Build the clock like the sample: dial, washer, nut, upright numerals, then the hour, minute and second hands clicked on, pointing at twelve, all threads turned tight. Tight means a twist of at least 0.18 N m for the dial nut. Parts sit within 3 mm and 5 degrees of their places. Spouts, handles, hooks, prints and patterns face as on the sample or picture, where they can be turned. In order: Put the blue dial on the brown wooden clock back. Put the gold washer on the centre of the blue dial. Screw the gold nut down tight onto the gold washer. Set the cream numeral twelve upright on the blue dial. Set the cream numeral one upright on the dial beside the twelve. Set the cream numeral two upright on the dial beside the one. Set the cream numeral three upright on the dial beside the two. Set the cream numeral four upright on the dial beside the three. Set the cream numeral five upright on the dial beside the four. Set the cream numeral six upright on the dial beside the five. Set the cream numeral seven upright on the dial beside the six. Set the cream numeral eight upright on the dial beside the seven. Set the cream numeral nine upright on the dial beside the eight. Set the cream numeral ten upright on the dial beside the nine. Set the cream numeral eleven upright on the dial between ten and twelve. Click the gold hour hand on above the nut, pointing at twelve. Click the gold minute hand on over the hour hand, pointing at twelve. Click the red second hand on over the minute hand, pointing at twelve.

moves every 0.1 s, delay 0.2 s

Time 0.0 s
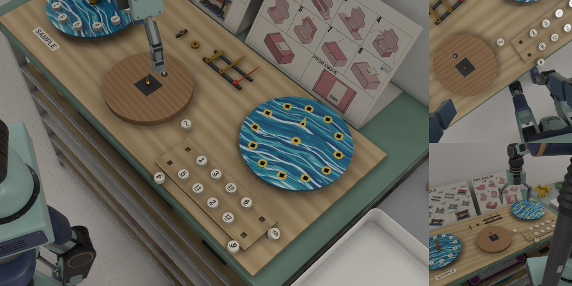C556 R464719459501600500533500406138e408624397

hold
B499499500
B496495500
B492489500
B488484500
B485479500
B482475500
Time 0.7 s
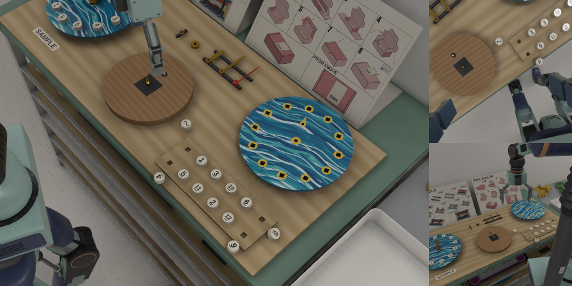C556 R464719457501600500533500406138e407624395

B479471500
B476468500
B474466500
B474464500
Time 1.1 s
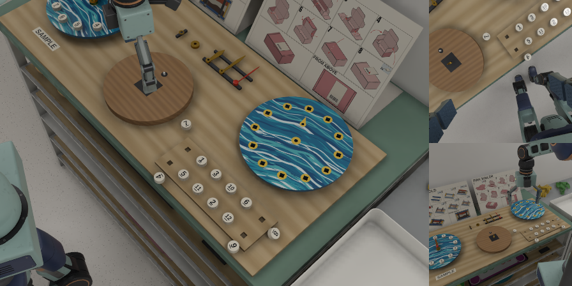C556 R460719445501600500533500406138e403624382

B473463500
B473463500
B474465500
B475466500
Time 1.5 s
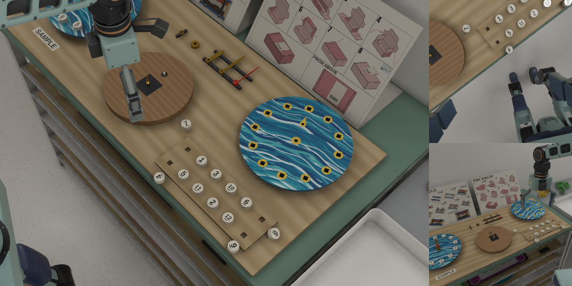C556 R455719426501600500533500406138e398624364

B476467500
B478470500
B481474500
B484479500
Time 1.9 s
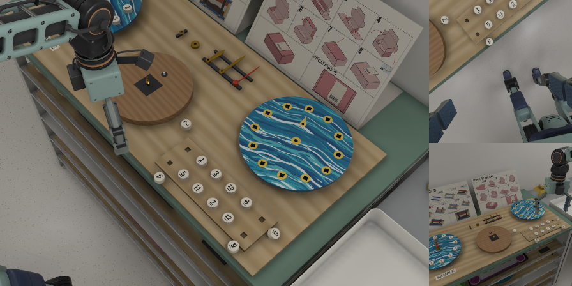C556 R449719408501600500533500406138e392624346

B487483500
B491488500
B495493500
hold
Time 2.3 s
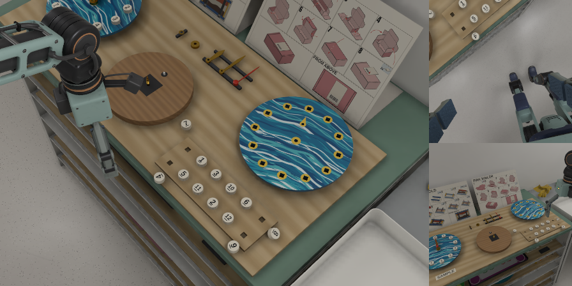C556 R445719396501600500533500406138e389624334

hold
hold
hold
hold
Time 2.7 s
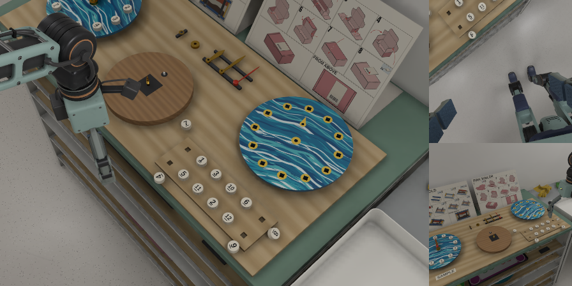C556 R445719394501600500533500406138e388624332

R515505503501496496460
R531511507502492491460
R545516509502488487460
R553520510501484484460
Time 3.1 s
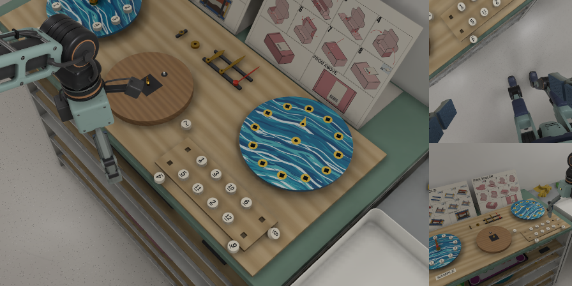C556 R449720395505600501537499407136e389625333

R557522509501482483460
R557524507501481483460
R556526504501480483460
R555527503500478483460
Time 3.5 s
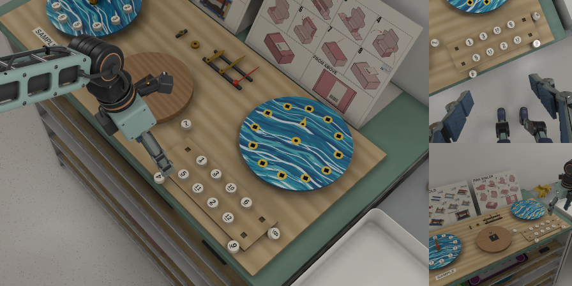C556 R472729399526596506557490418085e399627335

R554528501500477484465
R553529499500476484500
R551531496500476485500
R550533495500474485500
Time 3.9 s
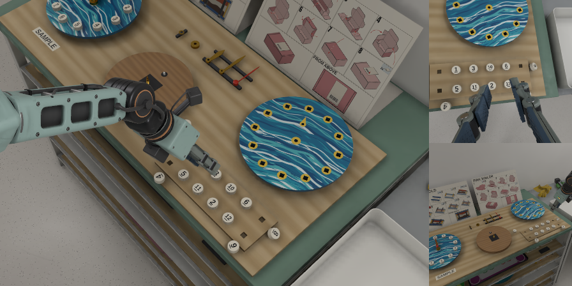C556 R496741399544588517576474441028e411632336

R547533494501473485500
R544533493502472484500
R541533494503472483500e538532493
R538534494504471482500e539539492
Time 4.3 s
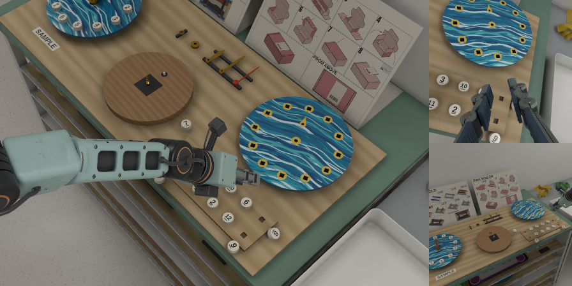C556 R517755397552578535585455473028e427642333

R533533496505469480500
R530532497506468478500
R525528501506468476500
R519525503505468475500
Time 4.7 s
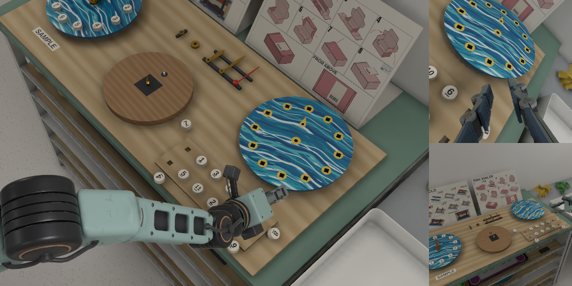C556 R533770395549561562574433507028e444659328

R513521507503468475500
R509519508500469475500
R505514510498474478500
R502510508498480483500
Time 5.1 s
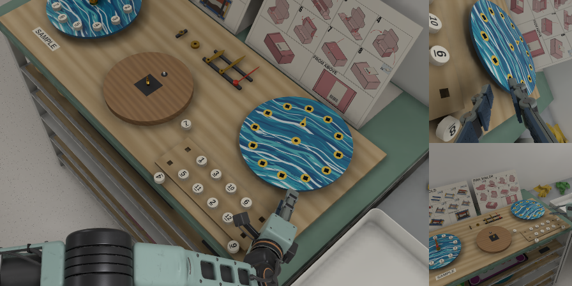C556 R540780398530543585536412532028e458685324

R501504505499489490500
hold
hold
hold
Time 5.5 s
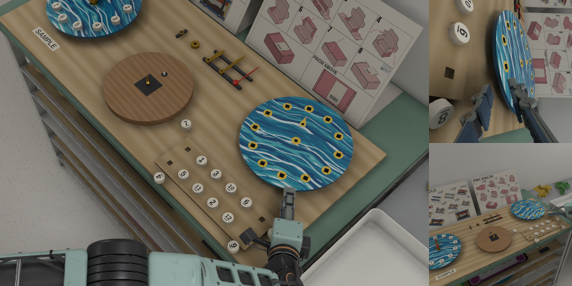C556 R541783401517541590508409540028e461701327

R502503507
R503506513
R503507516
R503506514500501500500
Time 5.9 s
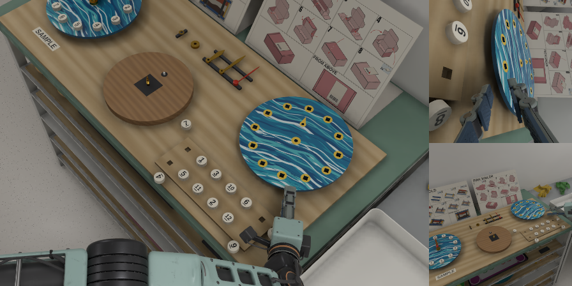C556 R542784402517540590508408540028e461701327

R503505512
R502504510
R501504506
R500503503
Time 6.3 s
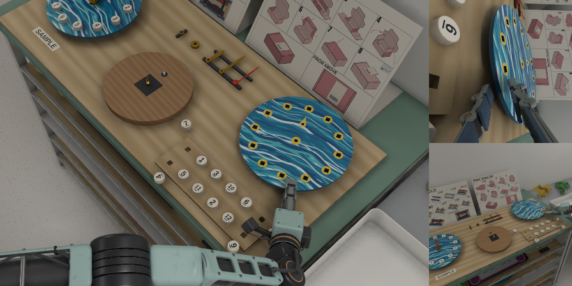C556 R543786408518540590508408539028e462706331

hold
hold
R500500501500500500472
hold
hold
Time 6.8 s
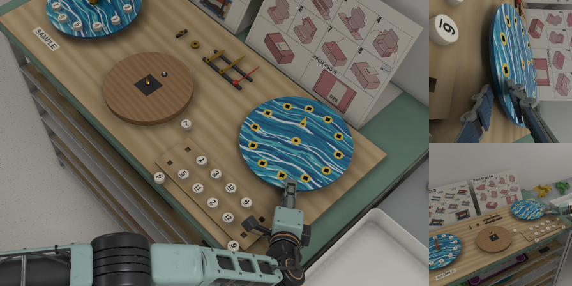C556 R543787409518540590508409540027e462707332

hold
hold
hold
R500501498
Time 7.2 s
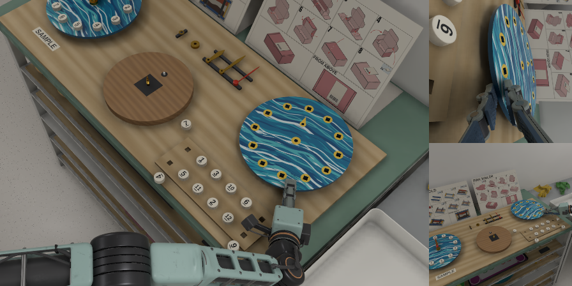C556 R543787410518540590508408539013e462707332

R500497498503500500500
R500492498507500499500
R500486500512500498500
R500483500515500497500
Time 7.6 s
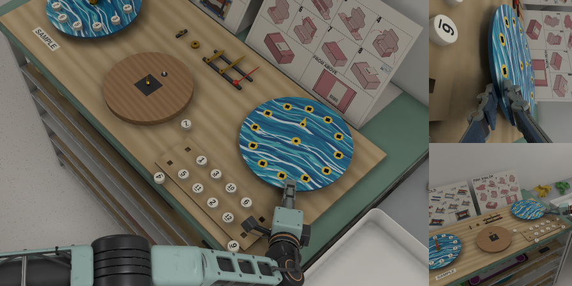C556 R543786409518537591507407537012e462708331

R497481502517500497500
R492481505516501497500
R479481513514503497500e500494484
R467480521511504497500
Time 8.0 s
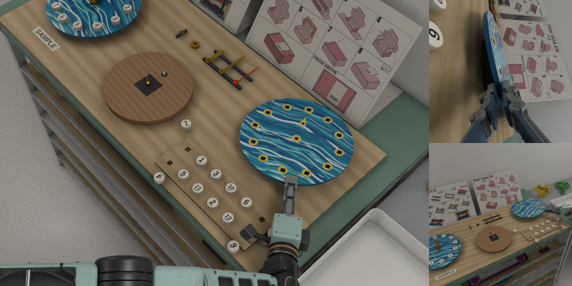C556 R543780409519516597503401516008e462715326

R458483526508504498500
R454488527505503499500
R453494527503503500500
R452495527502503500500
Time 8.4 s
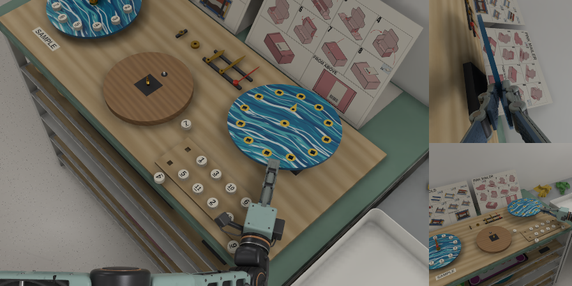C556 R530773417527502596500400502008e462707319

R451496526502503499500
R451497526503503499500
R452498525503503499500
R451498525503503499500
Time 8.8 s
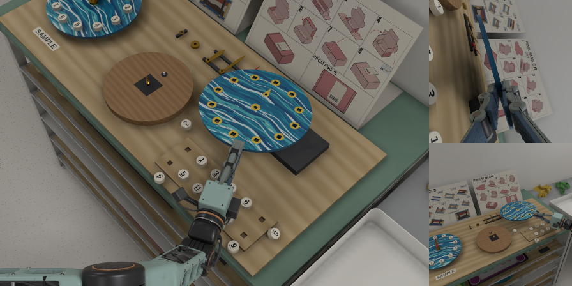C556 R510772429535502594501400502008e461700318

R450499524503503498500e502514515
R451499524504503498500e502518519
R452500522504503499500e501520523
R450500522503503499500e500520526
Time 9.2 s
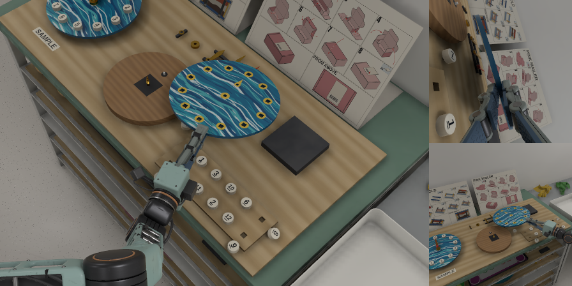C556 R489772440542501591500400501009e462702324

R450500521502503499500e498523529
R451500521502504499500e496527532
R450501520503504499500e493529537
R451501519503504499500e491530536
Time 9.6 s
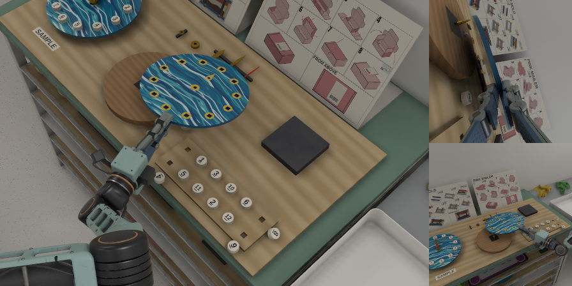C556 R468773450549500587500400500009e462710335

R454500516503503499500e488529535
R461501513502502499500e487524531
R468502511501501499500e488519525
R475502509501501499500e489515521
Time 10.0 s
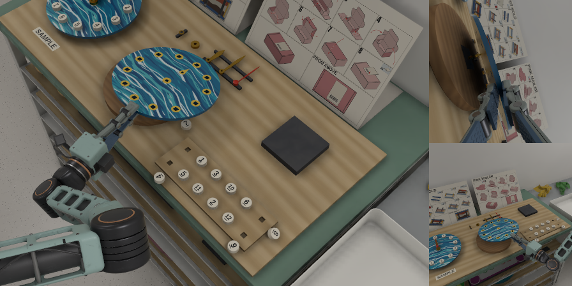C556 R447773458556498583500400498009e458722351

R483501506e492510514
R490500503501500499500e495507508
R496500501
hold
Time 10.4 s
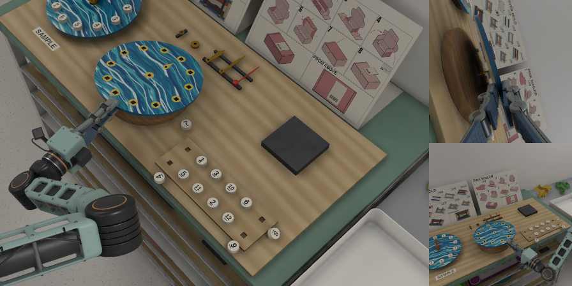C556 R436774462558497581499400498009e453729361

R500498500
hold
hold
R500501502
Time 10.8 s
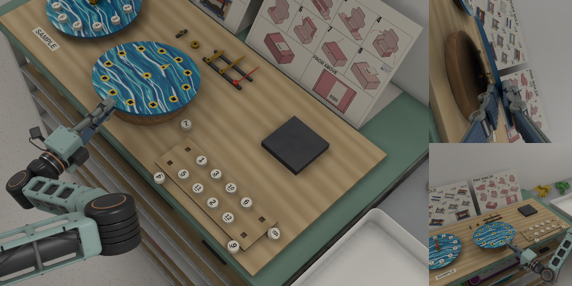C556 R435775462558499581499400499009e453729361

R500504504502499499500
R500509503
R501512500
R499513500
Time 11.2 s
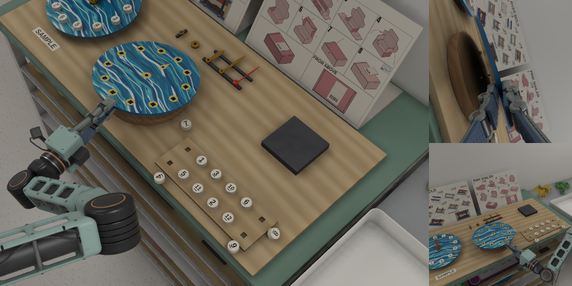C556 R435776463558498582499400498009e453730362

R499511501
R500510501
R501510501
R501511501499500500500e498508499
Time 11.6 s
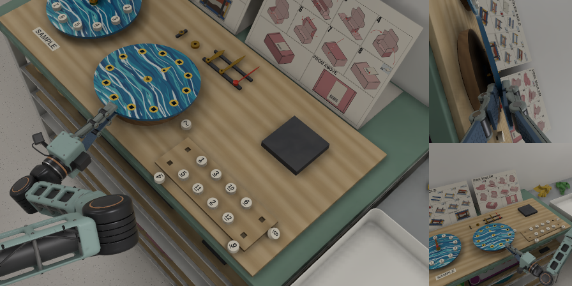C556 R435781463558497581499400497009e451733363

R501513501498500501500
R501513501
R501511501
R501507501
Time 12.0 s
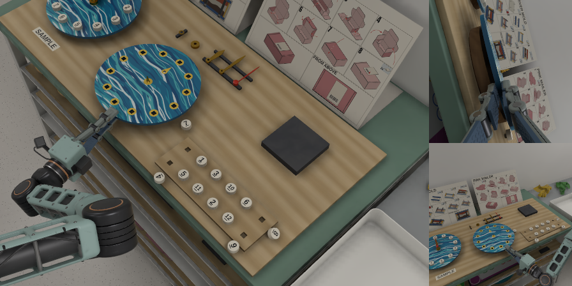C556 R435786463558499582500400499008e450736363

hold
hold
R501498500
R501493500
